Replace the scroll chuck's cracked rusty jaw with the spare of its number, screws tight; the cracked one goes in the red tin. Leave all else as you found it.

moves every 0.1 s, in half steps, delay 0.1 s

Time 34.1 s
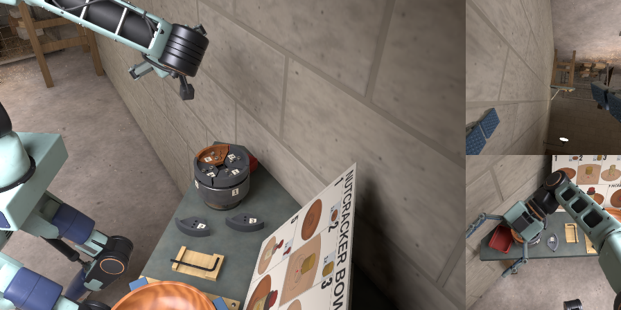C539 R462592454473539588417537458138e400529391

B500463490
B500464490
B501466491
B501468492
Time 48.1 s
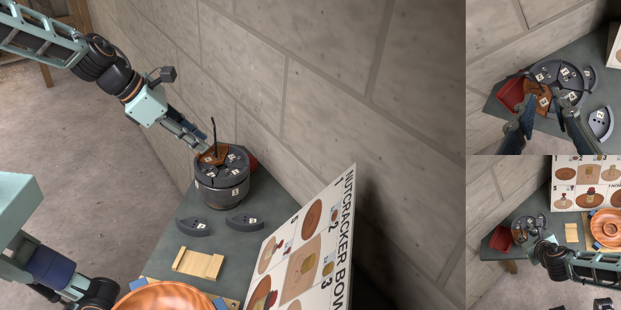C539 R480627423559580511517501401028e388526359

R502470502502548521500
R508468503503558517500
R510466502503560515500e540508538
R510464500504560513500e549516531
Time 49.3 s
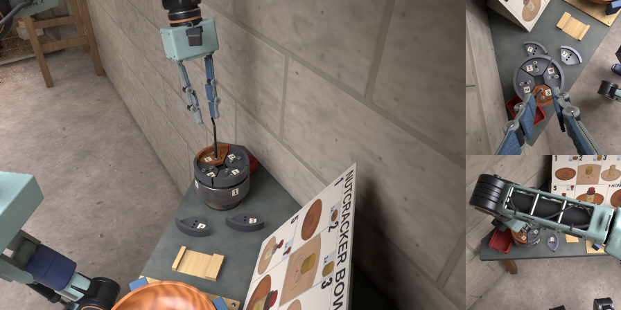C539 R486611426513597480412502453028e415537376

R517504517522546512500
R509504508511524506500
R502502502502506500500
hold
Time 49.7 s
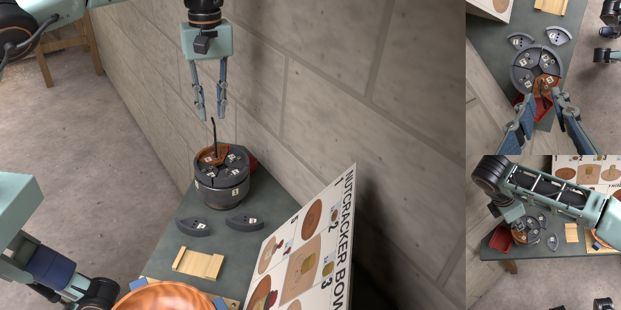C539 R489612429502599490402499478028e422543377

hold
R503516496504500499497
R505534493506500501500
R506540491506498501500
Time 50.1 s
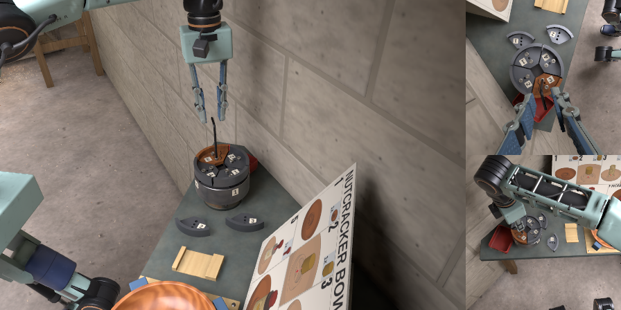C539 R489614428502600491402500479025e422543376

R505538495
R503530496502500500500
R502522498502500500500
hold
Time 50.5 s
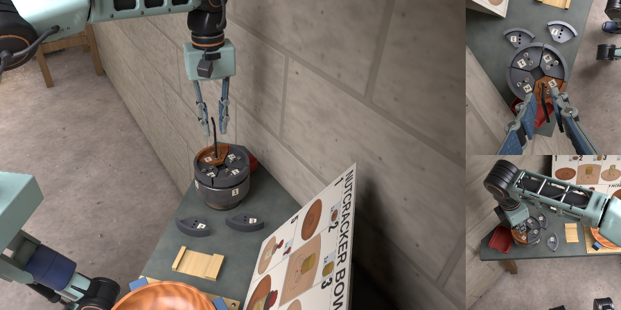C539 R490622427501600494402500478025e423544373

R498502500
hold
R500500500500500500475
hold
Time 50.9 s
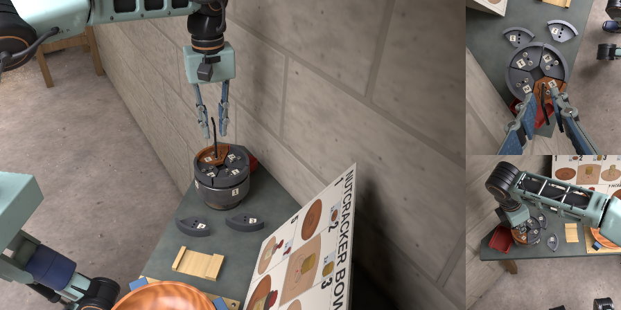C539 R490623427502600494403500478024e423544373

hold
hold
hold
hold
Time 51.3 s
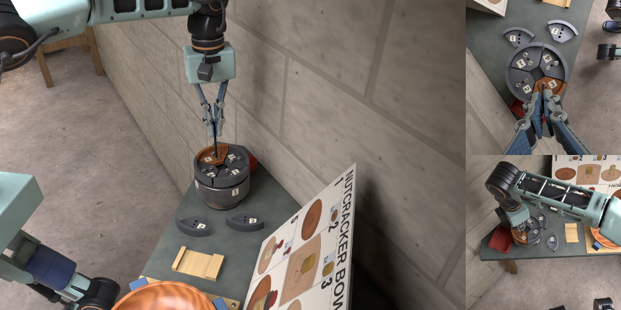C539 R490623427502600494403500478004e423544373

hold
hold
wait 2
R502500498504500501500
R503500494506500501500
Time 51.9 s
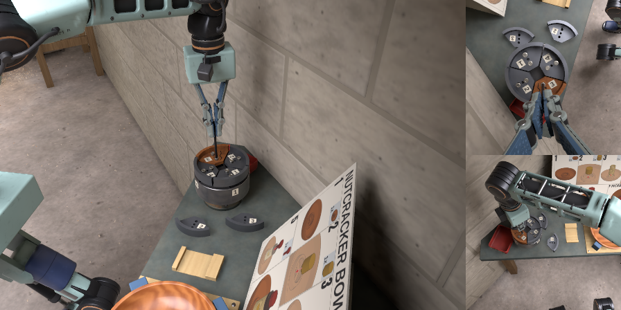C539 R490623427501600495403500478003e423544373

R501500494508500501500
R501502494506494501500e500504478
R501502496504454501500
R500502498500412500500
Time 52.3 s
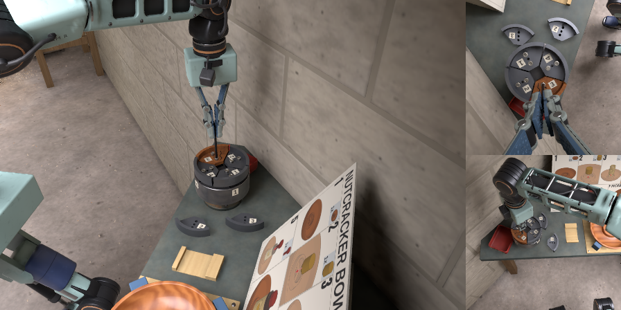C539 R490623426500600500407500464003e423545368

R500502498500396500500e516522477
R500502498500392500500
R500502498500390500500e519526475
R500502498500390498500
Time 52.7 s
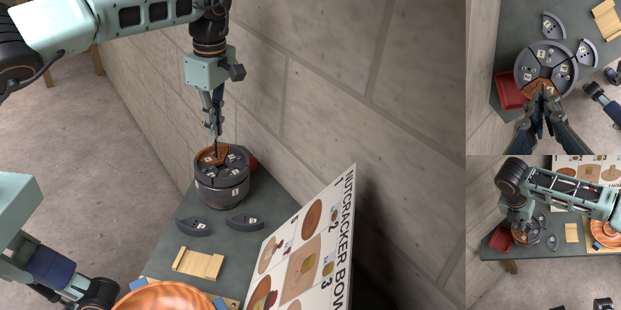C539 R490623426500600500461500408003e427550364

R502502498500390498500e518526479
R502502498500392500500
R502504498500390500500e519530485
R502504498500390498500
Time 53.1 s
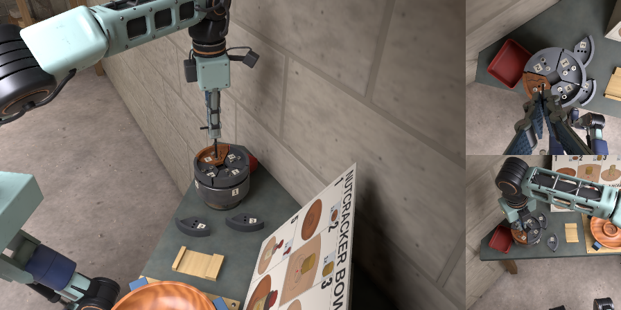C539 R490622425500600500533500406003e430554361

R502504500500392498500e517528485
R502504500498390500500
R502504500500390500500e518530491
R502504500500392500500
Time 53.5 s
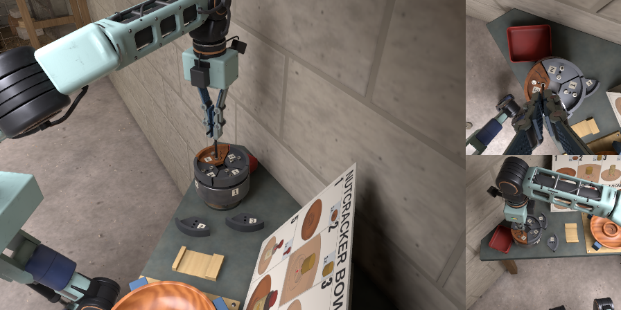C539 R490622425500600500592500461003e433560358

R502504500500392500500e514530490
R502504500500390498500
R500504500500390500500e514530492
R502504500500390500500
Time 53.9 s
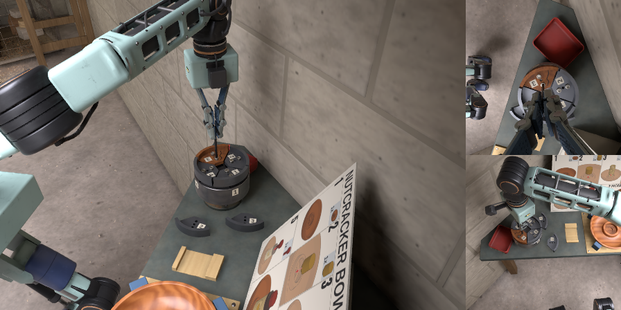C539 R491622425500600500587499550003e437567356

R502504500498390500500e513526496
R500504502498392500500e504510499
R500506502500392500500
R500506500500390500500
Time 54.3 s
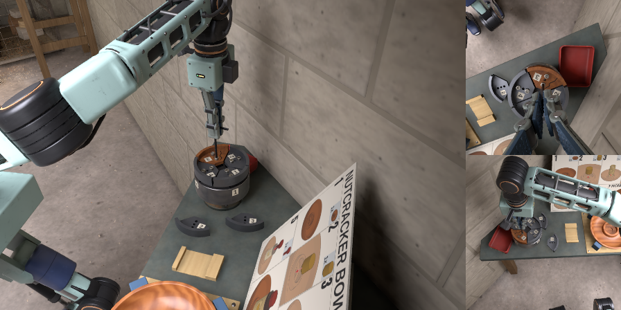C539 R491622425500600500532500595003e439570356

R500506500498390500500e498496500
R500506500498398500500
R500506500498438500500
R500506500500478500500
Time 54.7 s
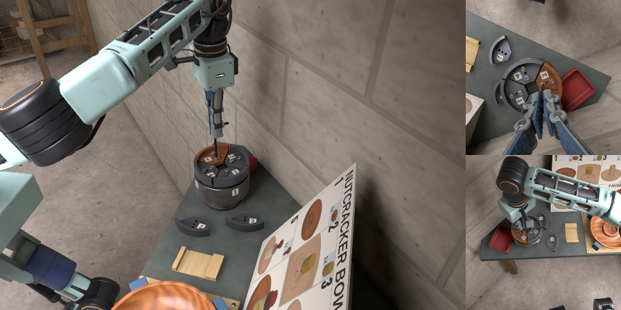C539 R491622426500600501457500590003e439570356

hold
hold
R500496500498508500500
R500488500498520500500
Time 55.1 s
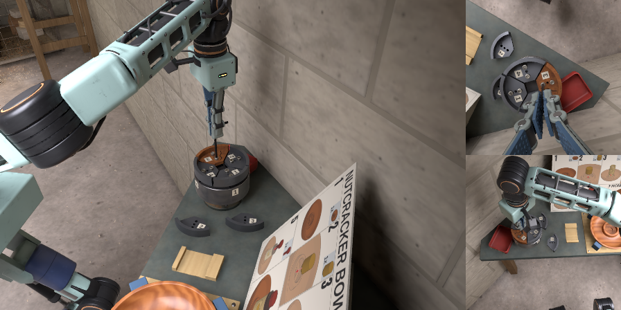C539 R491622426500600501454499589003e439571356

R500486500500556500500
R500494500500594500500e491480506
R500500500500612502500
R500500500500614500500e487476506
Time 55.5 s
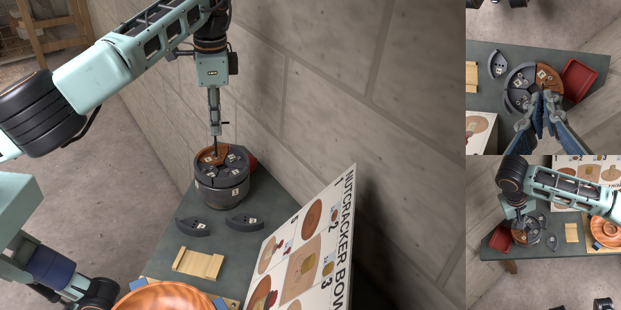C539 R491621425500600500504500600003e437567357

R500498500500612500500
R498500498502612500500e485474503
R498500500502614500500
R498500500502614500500e484472507
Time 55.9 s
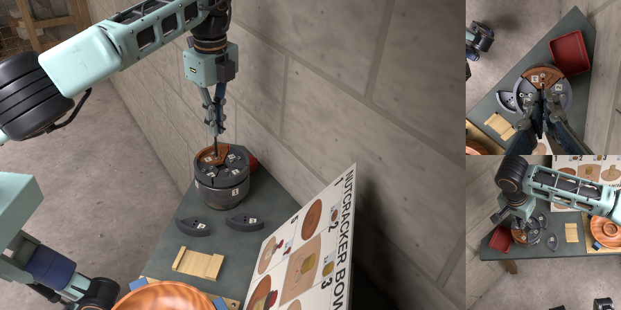C539 R491621425500600500578500562003e434562358

R498498500500612500500
R498500500500612502500e486476512
R500500502502614500500
R500500500502614500500
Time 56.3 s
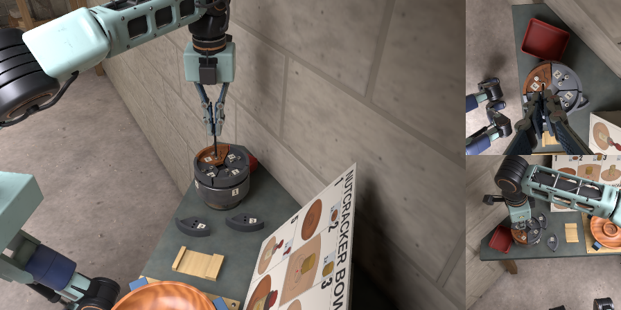C539 R490621425500600500598500481003e431555361

R498498500500614500500e483474515
R500498500500612500500
R500500502502614500500
R500500502502614500500e482478519
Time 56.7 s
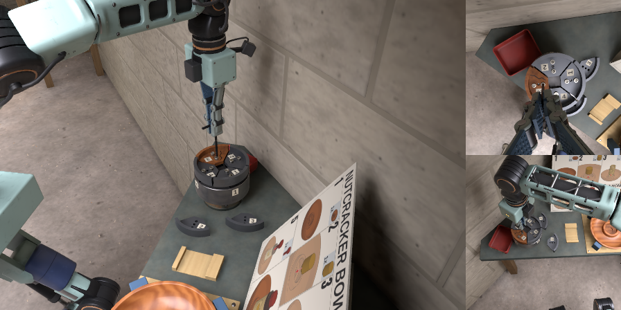C539 R490621425500600500549500413003e427549364

R500500500500614500500
R500500502500614500500
R500498502502614500500e484482521
R502498500502614500500
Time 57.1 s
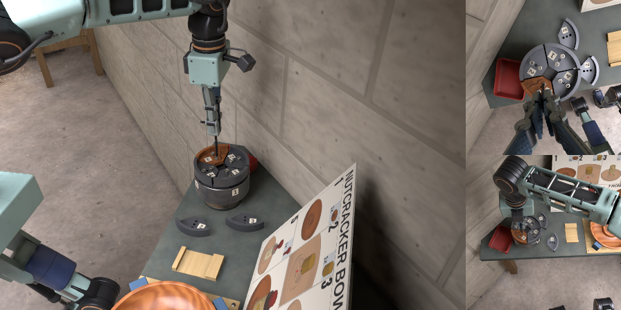C539 R490621426501600500466500406003e422544369

R502500500502614500500
R500500502500614500500e486486520
R500500500500612500500
R502500498502608500500
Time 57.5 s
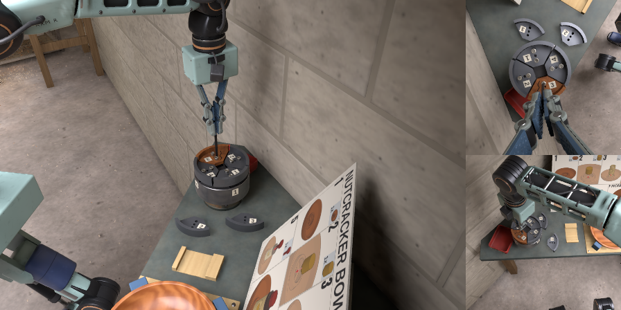C539 R490621426500600500403500475003e418540375

R502496500500576500500
R500496500500538500500
R500498500500514500500
hold
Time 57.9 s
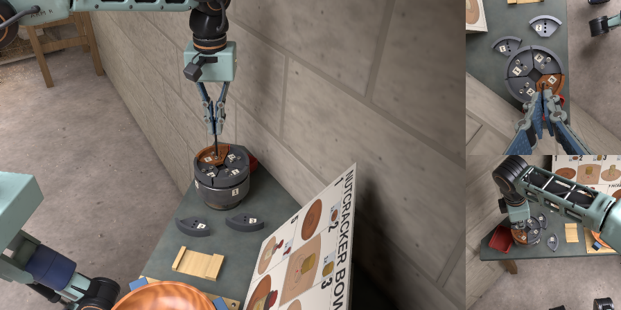C539 R491620426500600500401500512003e417539378

hold
R500500500500500500500
R500502500
R500504500
R498508500500502502500
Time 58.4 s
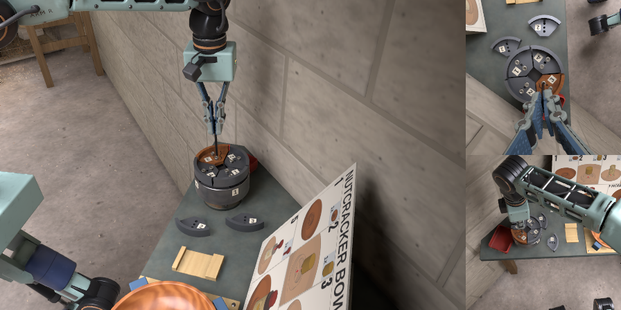C539 R491620426501600500401500513003e417539378

R498508500
R500508500500500500500
R500508500
R500506500
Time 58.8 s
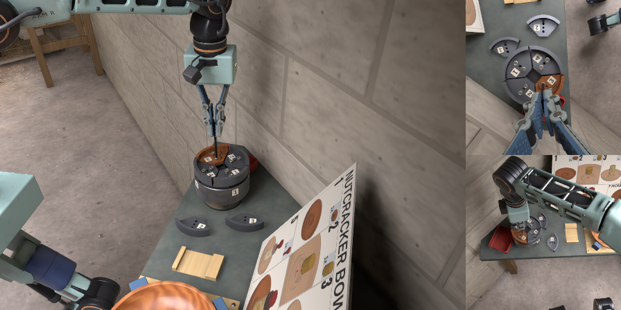C539 R490622426500600500401500513003e417539378

R500504500
hold
hold
R500502500500450500500e509508483
R498502500500402500500
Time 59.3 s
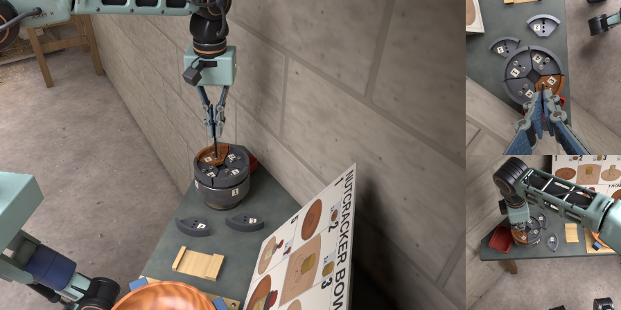C539 R490622426500600500400500509003e417539378

R498502500500384500500
R500502500500382500500e517516473
R500502500500382500500
R500502498502384502500
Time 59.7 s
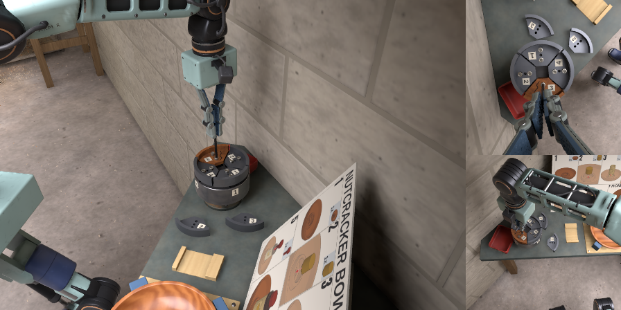C539 R490622426500600499429500430003e420542373

R500502498502382500500e519524471
R500502498500382500500
R500502500500382500500
R502502500500384500500e521528475
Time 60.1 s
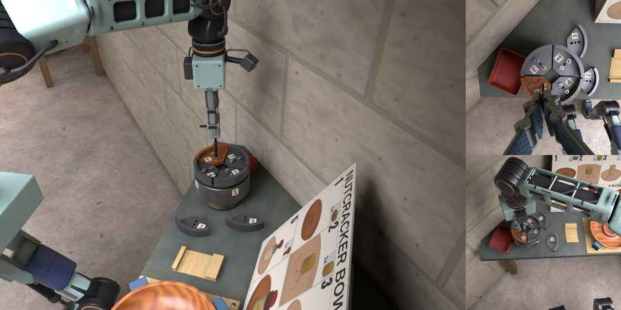C539 R490622425500600500521500402003e425547366

R502502500500382500500
R502502498502382500500
R502502500502384500500e520530477
R502502500500384500500
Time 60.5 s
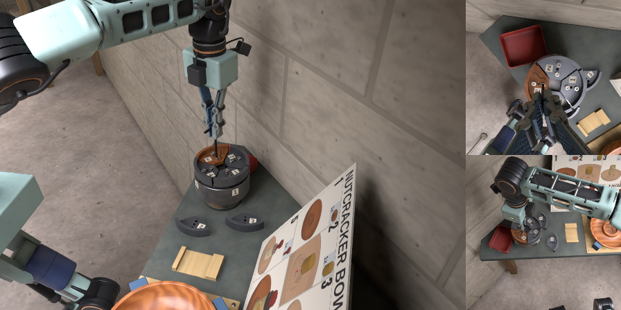C539 R490622425500600500583500445003e428551363

R502502500500382500500e522532482
R502502500502382500500
R502502500502384500500e519532485
R502502502500384500500
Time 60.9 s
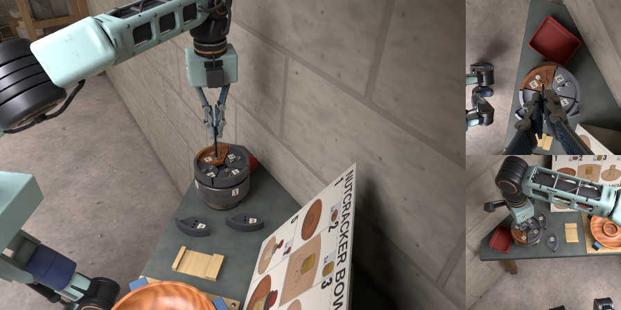C539 R491622425500600500595500530003e432558359

R500502502500384500500e516532491
R500502502502384500500
R500502502502382500500
R500502502500384500500e517530495
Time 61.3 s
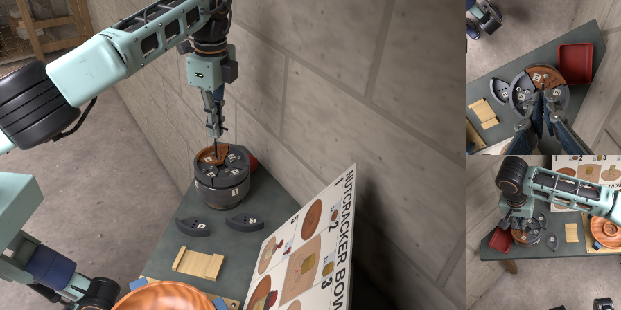C539 R491622425500600500526500596003e436565357

R500502502500384500500
R500502502500392500500
R500494502500438500500
R500488500500494500500e503502505
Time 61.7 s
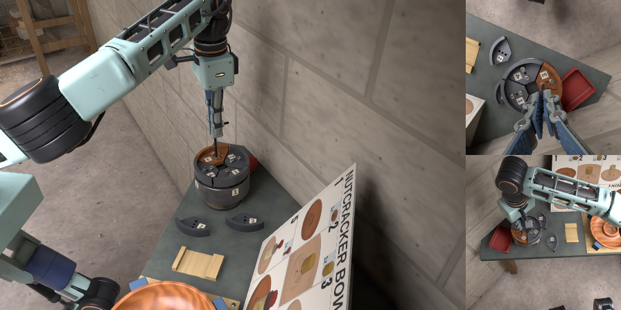C539 R491622426500600500457500590003e439570357

R500486500500552500500e497492504
R500496498500594500500e489480502
R500500498500610500500
R500498498502612500500e487474504
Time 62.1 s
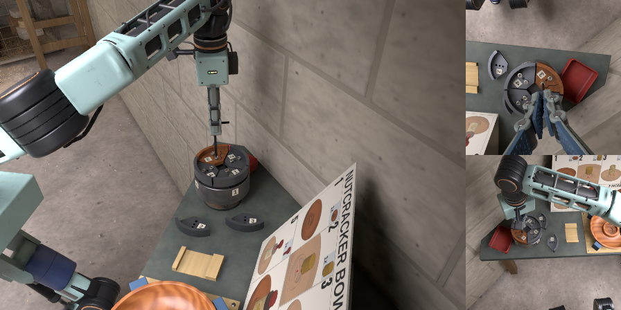C539 R491621425500600500514500599003e437566358

R500498500502614500500
R498500500500614500500e487476506
R498500500500614500500
R498500498500614500500
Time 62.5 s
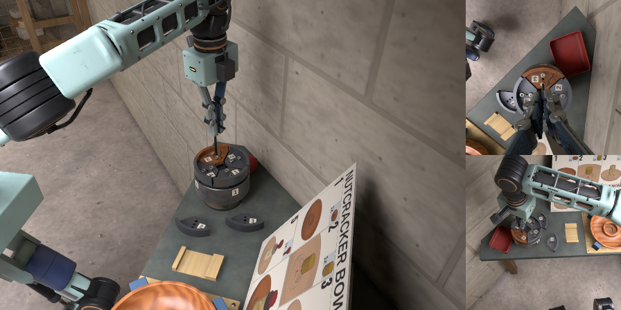C539 R491620425500600500578500562003e434562358

R498498498502614500500e484472509
R500500502502614500500
R500500500500614502500e485476514
R498498500500612502500
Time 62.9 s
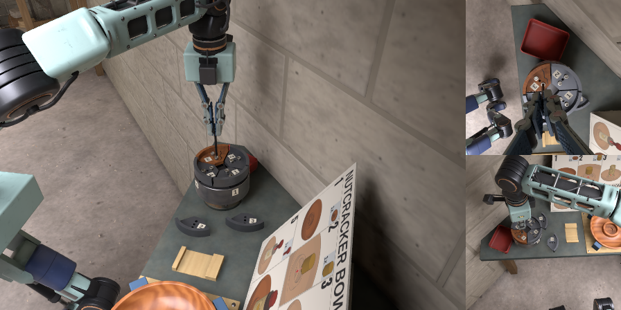C539 R490620425500600500595500470003e430554361

R498500500500612500500
R500500502500614500500e479476515
R500500502500616500500
R500500500500614500500e483478517
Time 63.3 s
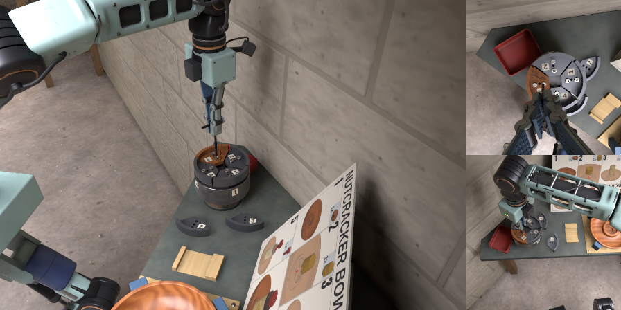C539 R490621425500600500539500408003e426548366

R500498502500612500500
R500500502500614500500
R502498502500612498500e482480519
R500498500500614500500
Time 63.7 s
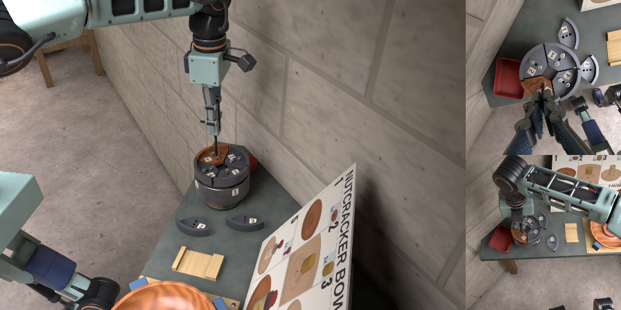C539 R490620426500600500456500410003e422544370

R500500500502614500500
R502500500502614500500
R500500500500614500500e486488520
R502500500500606500500
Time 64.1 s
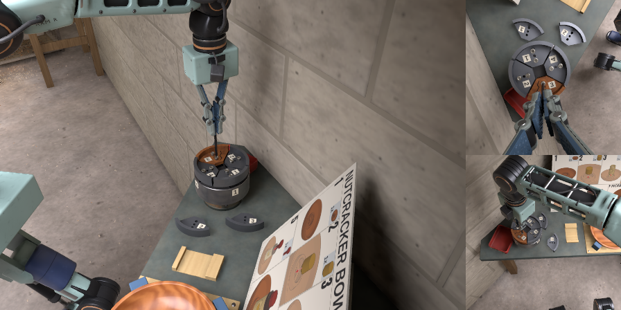C539 R490620426500600500406500465003e419541374

R502500500500576500500
R500500500500538500500
R500504500500514500500
R500506500
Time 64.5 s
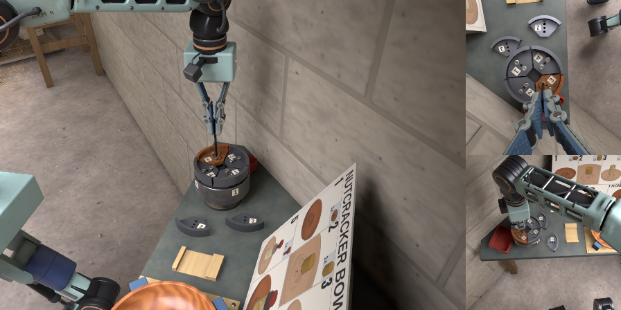C539 R490621426500600500401500512003e417539377

R500508500
R500510500500500500500
hold
hold
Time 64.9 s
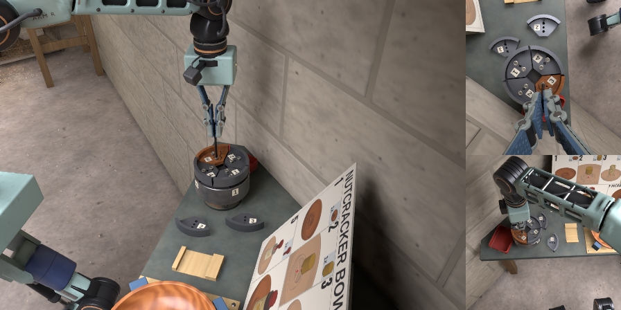C539 R490622426500600500401500513003e418539377

R500502500
hold
R500502500500492500500
R500502500500452500500
R500502500500406500500e514512478
R500502500500388500500
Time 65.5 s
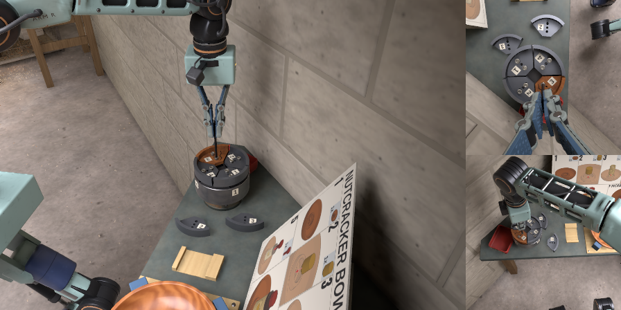C539 R490622426500600500401500488003e419541376

R500502500500382500500e516516470
R500502500500382500500
R500502498502382500500
R500502498502384500500e517522471
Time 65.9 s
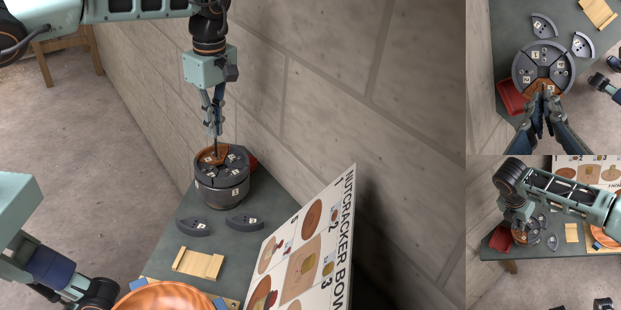C539 R490622426500600499438499422003e421543372

R500502500500384500500
R500502500500382500500e519526473
R502502498502382500500
R502502498502382500500
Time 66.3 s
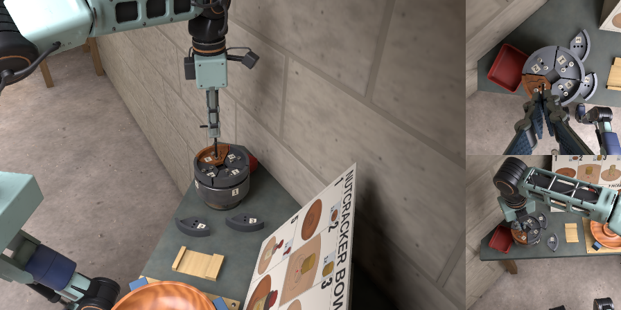C539 R490622425500600499532499405003e426549365

R502502500500384500500e520530477
R502502500500384498500
R502502500502384500500
R502502500502382500500e519532483
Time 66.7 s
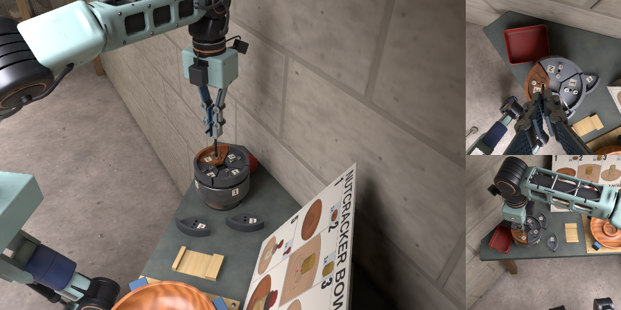C539 R490622425500600500594500465003e430555361

R502502500500384500500
R502502500500382500500e521532487
R502502502502384500500
R502502500502384500500e519532487
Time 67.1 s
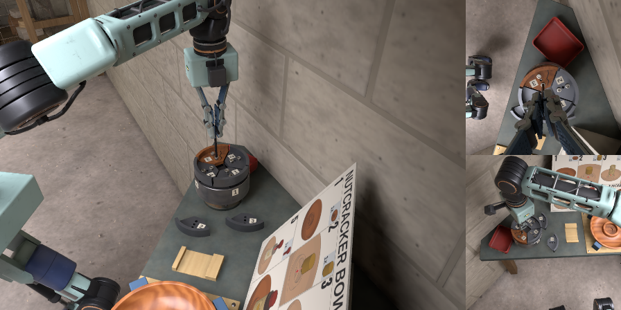C539 R491622425500600499586500551003e434561359

R500502502500384500500
R500502502500382500500e516530493
R500502502500382500500
R500502502502384500500e517530497
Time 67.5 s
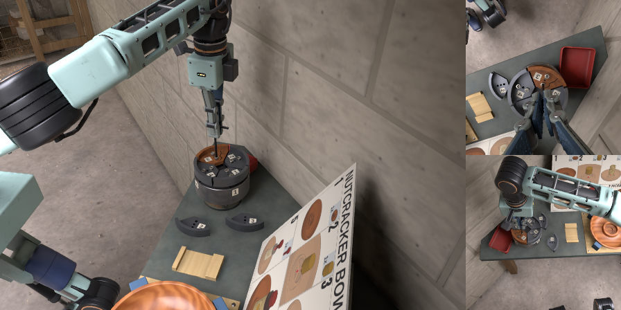C539 R491622425501600500526500596003e437566357

R500502502500390500500
R500494500500438500500
R500488500500494500500
R500486500500552500500e495488505
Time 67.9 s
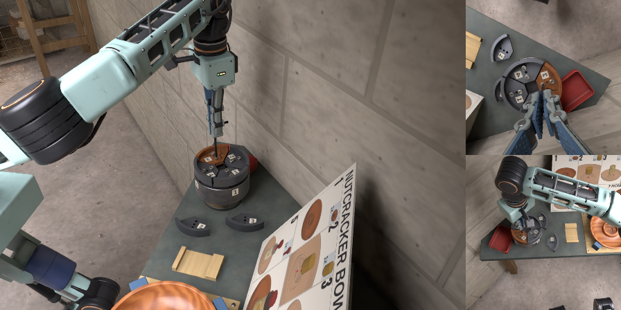C539 R491622426500600500457500590003e439570357

R500494500500594500500e491482504
R500500498502612502500
R500498498502614500500e486474501
R500500498500614500500
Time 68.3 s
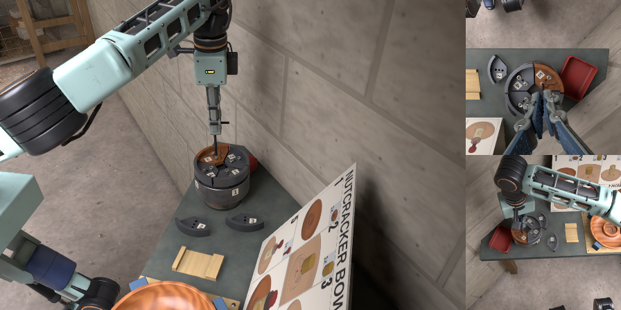C539 R491620426500600500514500599003e437566358

R498500500500614500500e487474506
R498498500500614500500
R498500498500614500500
R498500500502614500500e484474509
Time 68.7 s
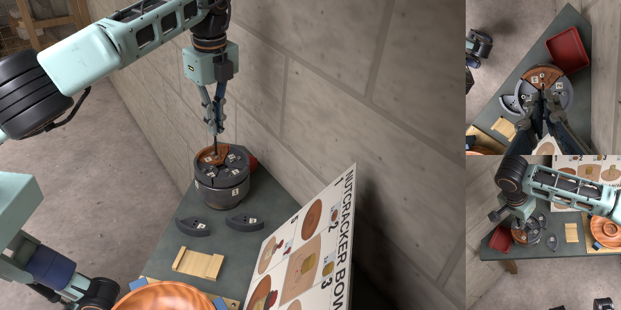C539 R491620425500600500584500554003e433560359

R500500502502612500500
R500500500500612502500e485476514
R498498502500614502500
R500500500500616500500e481474515
